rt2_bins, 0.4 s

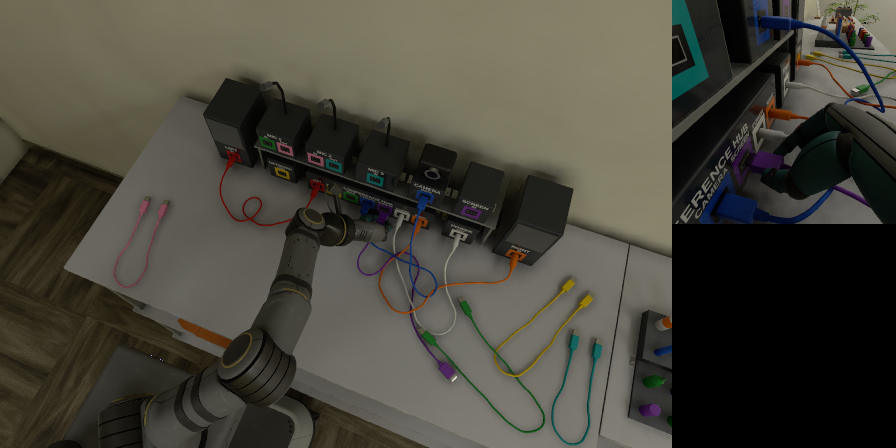R 619 -226 35, 70 -5 -72, -11 -99 -3, 7, tips 13 26 104, 13 52 105, 6 38 52. Base. Camera 162 -315 1000, 39 17 -91, 37 -93 -1

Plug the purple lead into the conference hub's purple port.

0 129 130 128 128 128 128 255 127 118 133 126 136 132 128 128 128 128 128 128
